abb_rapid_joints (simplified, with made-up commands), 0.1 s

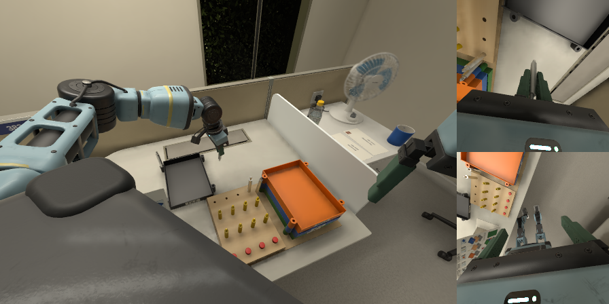R joints 113 29 -62 116 -69 115 -87, 347 -116 454, 0 0 -100, 0 -100 0, 110. L joints 104 51 -108 82 90 -61 4, 560 354 151, 15 -7 -99, 47 88 1, 13. Torso joints 482. Base. Head 32 44. Camera 128 44 658, 61 38 -69, 53 -85 0
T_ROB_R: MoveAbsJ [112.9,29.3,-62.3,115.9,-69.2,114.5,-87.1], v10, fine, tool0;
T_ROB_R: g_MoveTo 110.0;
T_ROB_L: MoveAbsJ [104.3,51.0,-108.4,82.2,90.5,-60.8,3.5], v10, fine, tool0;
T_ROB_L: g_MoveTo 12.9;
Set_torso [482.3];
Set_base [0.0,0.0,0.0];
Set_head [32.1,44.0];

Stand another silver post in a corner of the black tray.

T_ROB_R: MoveAbsJ [113.0,29.3,-62.3,115.8,-69.1,114.6,-87.0], v10, fine, tool0;
T_ROB_L: MoveAbsJ [101.7,53.5,-107.5,76.4,92.9,-57.4,-4.2], v300, fine, tool0;
T_ROB_L: g_MoveTo 0.0;
